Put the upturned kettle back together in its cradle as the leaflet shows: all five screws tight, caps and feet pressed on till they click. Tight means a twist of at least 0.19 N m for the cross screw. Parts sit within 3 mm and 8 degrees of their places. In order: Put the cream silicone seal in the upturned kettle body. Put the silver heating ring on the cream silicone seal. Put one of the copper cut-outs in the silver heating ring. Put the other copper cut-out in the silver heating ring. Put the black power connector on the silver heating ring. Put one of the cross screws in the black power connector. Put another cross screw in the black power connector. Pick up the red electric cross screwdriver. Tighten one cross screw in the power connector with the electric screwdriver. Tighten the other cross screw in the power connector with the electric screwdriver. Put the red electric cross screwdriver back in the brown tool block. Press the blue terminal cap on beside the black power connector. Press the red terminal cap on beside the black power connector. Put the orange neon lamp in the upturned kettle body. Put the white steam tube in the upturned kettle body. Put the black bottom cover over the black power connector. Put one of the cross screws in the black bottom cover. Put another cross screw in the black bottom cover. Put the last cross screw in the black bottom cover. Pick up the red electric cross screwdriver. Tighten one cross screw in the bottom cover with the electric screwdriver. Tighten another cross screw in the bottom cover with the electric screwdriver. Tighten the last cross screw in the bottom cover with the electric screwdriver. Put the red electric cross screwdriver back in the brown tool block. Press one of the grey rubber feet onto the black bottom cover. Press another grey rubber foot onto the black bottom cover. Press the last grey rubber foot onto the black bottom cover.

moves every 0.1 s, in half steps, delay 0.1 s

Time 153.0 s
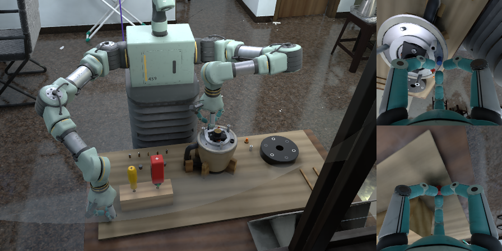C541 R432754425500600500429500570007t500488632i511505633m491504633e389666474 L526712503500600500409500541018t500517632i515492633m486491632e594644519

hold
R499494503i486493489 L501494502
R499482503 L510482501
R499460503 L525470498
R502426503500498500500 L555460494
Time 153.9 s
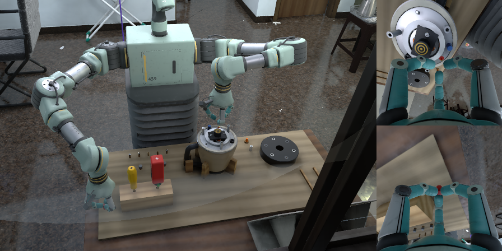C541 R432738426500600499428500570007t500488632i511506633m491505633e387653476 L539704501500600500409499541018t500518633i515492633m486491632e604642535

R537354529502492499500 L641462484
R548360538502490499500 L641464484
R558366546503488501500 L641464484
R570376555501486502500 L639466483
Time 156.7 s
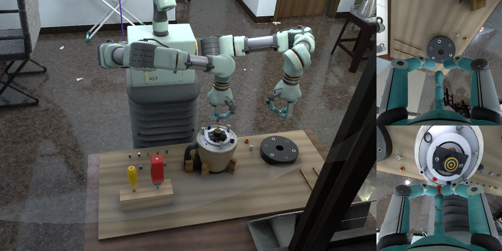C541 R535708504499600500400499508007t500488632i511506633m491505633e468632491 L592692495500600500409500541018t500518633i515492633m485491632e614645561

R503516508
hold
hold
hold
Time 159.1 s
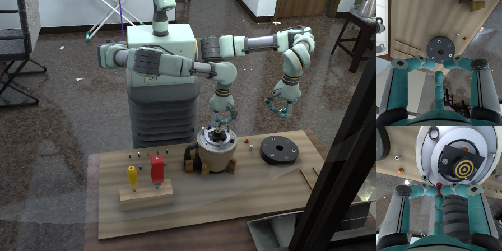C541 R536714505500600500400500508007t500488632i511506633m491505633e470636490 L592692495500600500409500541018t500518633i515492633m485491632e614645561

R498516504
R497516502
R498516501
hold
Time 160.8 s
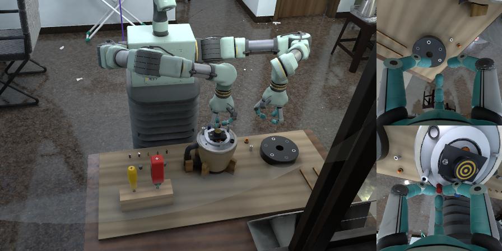C541 R534711504500600500400500508018t500483632i515508632m486508633e469635490 L583712509500600500401500512036t500526633i522487633m477487633e618657568

R391442481 L453606575500454500500
R370450478 L453606572500456500500
R359456476 L456606568498458501500
R357460477 L460604563498460501500
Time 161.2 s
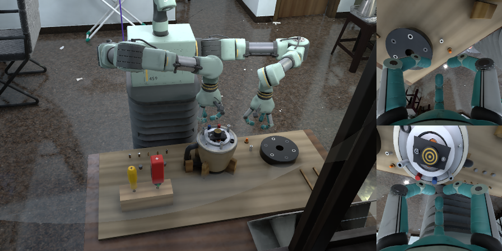C541 R518704501500600500400500508019t500483632i516508632m484509633e451627484 L577727518501600500400501491036t500526633i522487633m477487633e619664574

R355464476 L466596555498466501500
R356466478 L473584543501474502500
R355466476 L480566529501484502500
R355466476 L487548517500490500500
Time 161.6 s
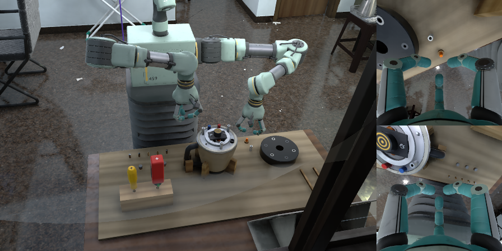C541 R496699496500600500400500508019t500483632i516508632m484509633e429622481 L573741525500600500403500476036t500526633i522487633m477487633e619668576

R355468476 L492528510
R360470477
R372472481
R389476482
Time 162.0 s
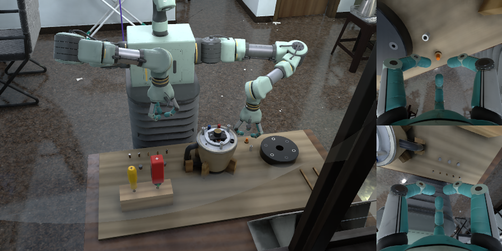C541 R474694492501600500400501508019t500483632i516508632m484509633e406621483 L572745526500600500404500473036t500526633i522487633m477487633e619669575

R414482488 L499498503
R438486492
R462492496
hold
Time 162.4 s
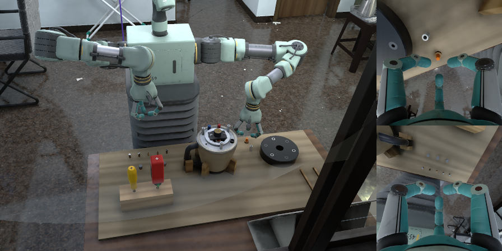C541 R463692490500600500400500508019t500483632i516508632m484509633e393621486 L572745526500600500404500473036t500526633i522487633m477487633e619669576

R491498501
hold
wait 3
L500518500t500493500i496503500m505503500
L502536499
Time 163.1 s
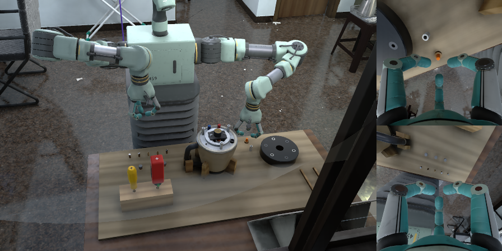C541 R462692490500600500400500508019t500483632i516508632m484509633e393621487 L572745526500600500404500474035t500526633i522487633m477487633e619669576

L503548501i496503500m505503500
L501544502t500497500i495503500m505503500
L498530501t500497500i495502500m505503500
Lt500497500i495503500m505503500
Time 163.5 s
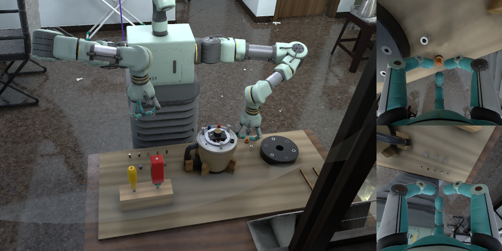C541 R462692490500600500400500508019t500483632i516508632m484509633e393621487 L572752526500600500404500474021t500518633i517491633m484491633e619671573

L498504501t500496500i495503500m505503500
Lt500496500i495503500m505503500
Lt500496500i495503500m505503500
Lt500495499i495503499m505503499
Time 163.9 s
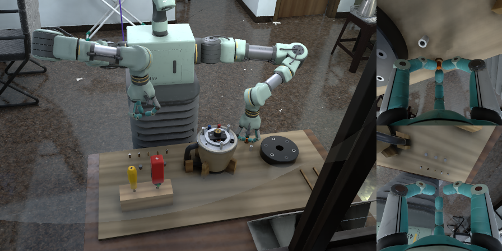C541 R462692490500600500400500508019t500483632i516508632m484509633e393621487 L572753526500600500404500474009t500514633i511494633m490494633e619671573

Lt500495499i499500499m501501499
Lt500499499i498501498m503501498
Lt500498497i494503495m506503495
Lt500495496i490506493m510506493
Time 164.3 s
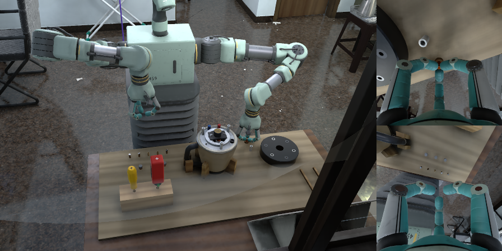C541 R462692490500600500400500508019t500483632i516508632m484509633e393621487 L572753526500600500404500473006t500511633i510494633m491495633e619671573

Lt500494496m510506493
Lt500495497m509505494
Lt500494496m509505493
hold
L497496502
L497482502
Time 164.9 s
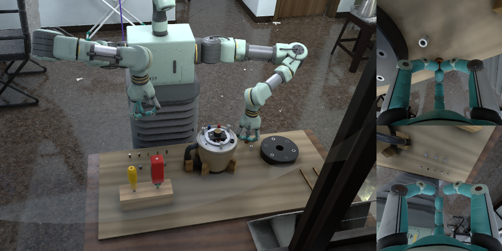C541 R462692490500600500400500508019t500483632i516508632m484509633e393621487 L572753526500600500404500473004t500511632i509495632m492495633e619671573

L497464502
L498432501
L496404498
L491380489
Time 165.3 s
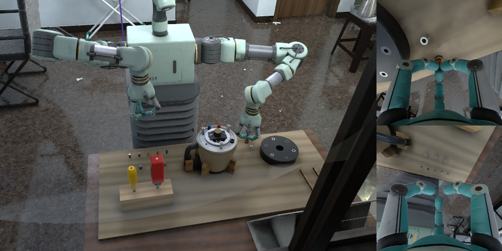C541 R462692490500600500400500508019t500483632i516508632m484509633e393621487 L572748526500600500404500474004t500511632i509495632m492495633e619670576

L483368477500498500500e496462479
L471368462e495446447
L462374444500496500500
L451386427
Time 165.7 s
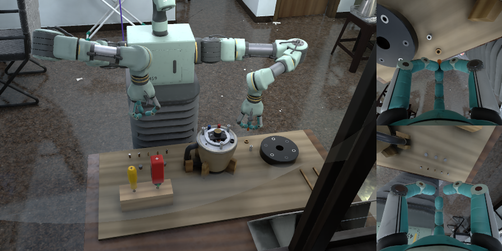C541 R462692490500600500400500508019t500483632i516508632m484509633e393621487 L570728522500600499404500473004t500511632i509495632m492495633e618663571

L444396415503494501500
L437410405503494501500
L431422399501494502500
L427438392500494500500
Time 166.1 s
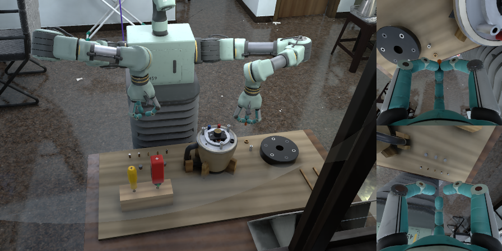C541 R462692490500600500400500508019t500483632i516508632m484509633e393621487 L561711506500600501405500470004t500511632i509495632m492495633e614652552

L427452392498492501500
L431474399
L441492414498494501500e445480409
L459510439
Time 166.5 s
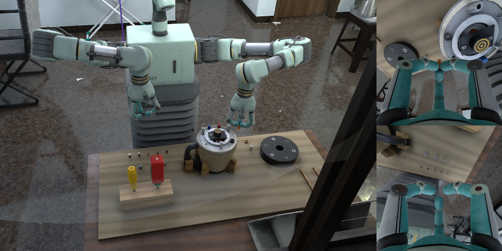C541 R462692490500600500400500508019t500483632i516508632m484509633e393621487 L551706490500600501406500466004t500511632i509495633m492495633e605646535

L474520462
L487518482
hold
hold
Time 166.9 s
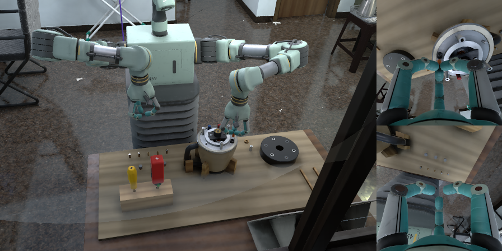C541 R462692490500600500400500508019t500483632i516508632m484509633e393621487 L548709485500600500406500466004t500511632i509495633m492495633e602646529

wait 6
L499498503
hold
hold
hold
hold
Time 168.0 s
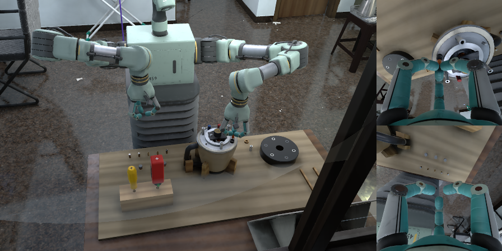C541 R462692490500600500400500508019t500483632i516508632m484509633e393621487 L548709485500600500406500466004t500511632i509495633m492495633e602647530

Lm508506493
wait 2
L499502503
L498508504
L498514504
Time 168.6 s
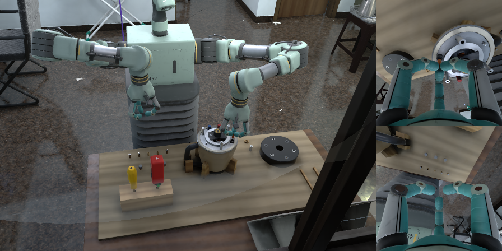C541 R462692490500600500400500508019t500483632i516508632m484509633e393621487 L548709485500600500406500466004t500511632i509495633m492496633e602647530

L498516504
L499516503
L499516503
L498516501
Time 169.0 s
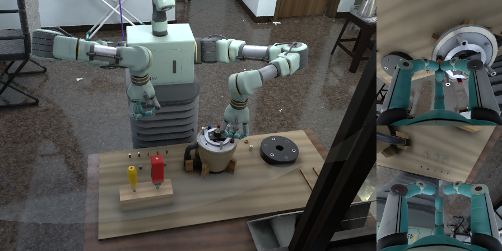C541 R462692490500600500400500508019t500483632i516508632m484509633e393621487 L548712485500600500406500466004t500511632i509495633m492496632e603648529

L498516501
hold
hold
hold
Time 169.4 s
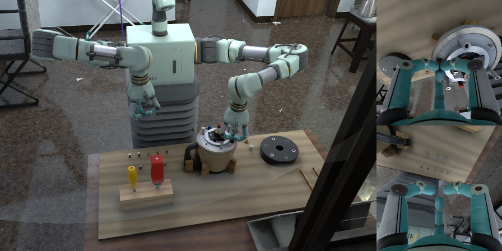C541 R462692490500600500400500508019t500483632i516508632m484509633e393621487 L548715485500600500406500465004t500511632i509495633m492496632e603650529

Lt500495497i493504495m506505495
Lt500498499i498501498m502502498
L499498503t500501500i501500500m499500500
L499494503t500502500i502499500m498499500
L498478504t500504500i503498500m497498500
L500458504t500505500i504497500m496497500
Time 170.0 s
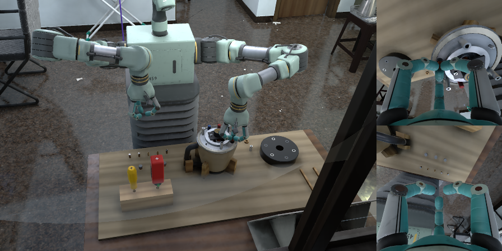C541 R462692490500600500400500508019t500483632i516508632m484509633e393621487 L548714485500600500406500466008t500513632i510495632m491495632e603649529

L517444523500508500500t500512500i511494500m489493500
L539442544500514500500t500513501i513492500m486492500
L565464570500524500500
L583494587500530500500t500504500
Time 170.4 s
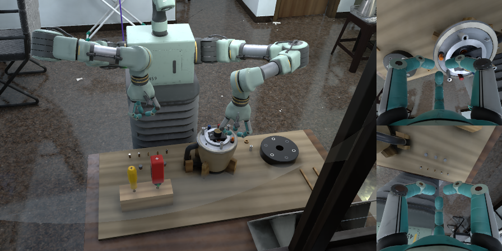C541 R462692490500600500400500508019t500483632i516508632m484509633e393621487 L552706490500600500404499471036t500527633i522487632m478487632e606646536

L589530593502534499500
L588558591502534499500
L578584583501530497500
L567602572499526498500
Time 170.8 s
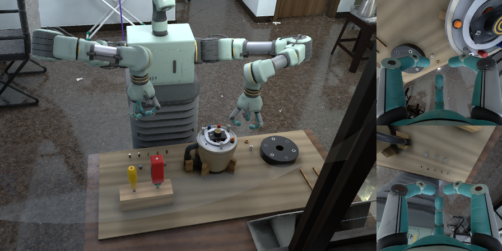C541 R462692490500600500400500508019t500483632i516508632m484509633e393621487 L565712502500600500401500487040t500528633i524486632m476486632e615653555

L552616557499520498500
L539622544500514500500
L526616531502510499500
L516604521
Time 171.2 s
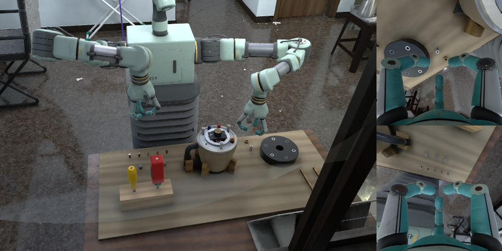C541 R462692490500600500400500508019t500483632i516508632m484509633e393621487 L574732512500600500400500498040t500528633i524486632m476486632e618663565

L507580512
L503558508e498510494
Re501496502 L500534504
hold
